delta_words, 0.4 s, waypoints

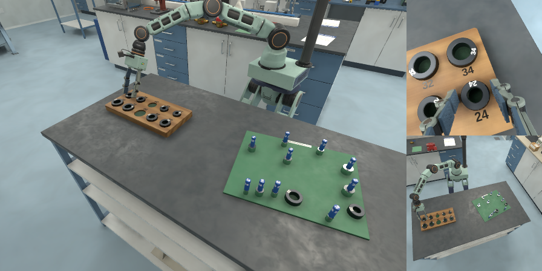R -376 562 996, -30 87 -38, -79 -1 61, 56. Base. Camera 617, 0 65 76, 100 1 0

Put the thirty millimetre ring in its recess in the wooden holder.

R right 5 up 39 near 6 tipaway 0 open 1
